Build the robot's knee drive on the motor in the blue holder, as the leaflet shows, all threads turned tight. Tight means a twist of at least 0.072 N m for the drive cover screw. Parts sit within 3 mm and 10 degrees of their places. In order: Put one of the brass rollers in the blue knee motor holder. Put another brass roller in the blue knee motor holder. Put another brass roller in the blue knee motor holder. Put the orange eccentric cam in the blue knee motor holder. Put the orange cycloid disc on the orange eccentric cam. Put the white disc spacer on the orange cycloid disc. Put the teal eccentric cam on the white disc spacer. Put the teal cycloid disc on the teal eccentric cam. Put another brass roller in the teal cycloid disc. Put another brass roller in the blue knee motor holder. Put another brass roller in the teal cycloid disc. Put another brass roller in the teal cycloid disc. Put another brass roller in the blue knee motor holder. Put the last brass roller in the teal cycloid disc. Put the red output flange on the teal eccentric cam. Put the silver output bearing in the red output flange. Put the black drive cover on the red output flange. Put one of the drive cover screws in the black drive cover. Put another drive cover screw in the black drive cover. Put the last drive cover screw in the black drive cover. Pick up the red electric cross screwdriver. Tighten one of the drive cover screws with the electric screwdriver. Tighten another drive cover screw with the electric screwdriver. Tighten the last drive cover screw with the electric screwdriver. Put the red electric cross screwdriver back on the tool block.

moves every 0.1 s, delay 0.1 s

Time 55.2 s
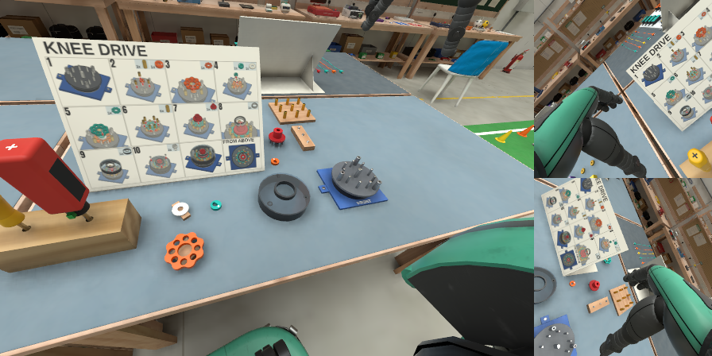C547 R552509338506598521419493558096t515488623i521606624m504606625r487607622l472604602e617523280 L395519299498598517509517402096t515512623i521394624m504394625r487393622l472396602e379520197 E474535

R514501500499504502500e506504492
R514505500499504502500e505506492
R515506500499504503500e506505488
R514507500498504504500e506507488
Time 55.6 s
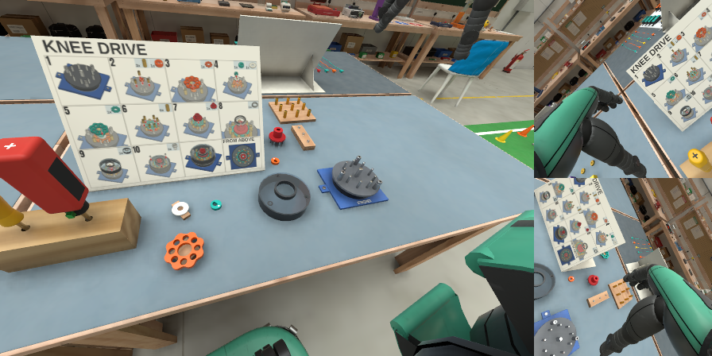C547 R558511338505598520422491562096t515488623i521606624m504606625r487607622l472604602e619525275 L395519299498598517509518402096t515512623i521394624m504394625r487393622l472396602e379520197 E474535

R513507501498503504500e505508489
R512507501498503505500e504508490
R511508501497503505500e504510491
R510508500498502505500e503510493
